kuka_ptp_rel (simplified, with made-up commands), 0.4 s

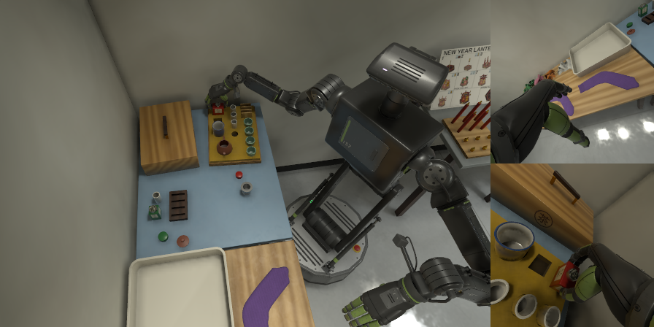R joints -15 31 66 91 41 -74 -25, 225 -694 84, 0 -8 -100, 85 -53 5, 51, tips 15 10 125, 24 76 126, 6 75 126, -10 42 56, -22 42 51. L joints 47 69 -16 117 78 -91 17, 435 337 344, -1 1 -100, -96 29 1, 96, tips 15 12 123, 21 -106 124, 4 -106 125, -13 -107 122, -28 -104 102. Torso joints 461. Base. Camera 773 257 1236, -33 -43 -84, -80 60 0

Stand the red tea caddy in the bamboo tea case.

R: PTP_REL {A1 1.00, A2 1.87, A3 -0.09, A4 -4.74, A5 2.03, A6 -0.85, A7 -0.77}
R: GRIP(36.3)
R: SET_thumb({thumb_x 0.9, thumb_y 0.7, thumb_z -0.1})
